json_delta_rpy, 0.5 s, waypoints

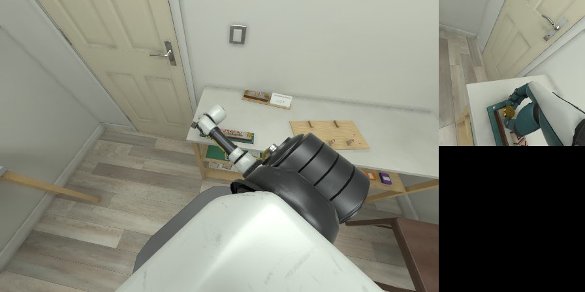R 484 -351 41, 0 0 -100, 98 -21 0, 20, tips 13 29 124, 24 63 125, 6 65 126, -10 43 56, -22 42 51. Base. Head -43 58. Camera 44 -51 708, 38 -35 -85, -68 -73 0

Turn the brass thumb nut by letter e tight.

{"arm": {"position": {"x": -3.9, "y": 1.1, "z": 57.0}, "rotation": {"roll": -2.8, "pitch": 0.8, "yaw": 4.1}, "grip": 0.54, "thumb": {"thumb_x": 1.8, "thumb_y": -15.0, "thumb_z": 0.0}, "index": {"index_x": -0.2, "index_y": 17.2, "index_z": 0.2}, "middle": {"middle_x": 0.1, "middle_y": 15.2, "middle_z": -0.9}, "ring": {"ring_x": 0.0, "ring_y": -1.0, "ring_z": 4.0}, "little": {"little_x": 1.0, "little_y": -2.0, "little_z": 5.0}}, "base": {"forward": -0.1, "left": -0.1, "turn_left": 0.0}}
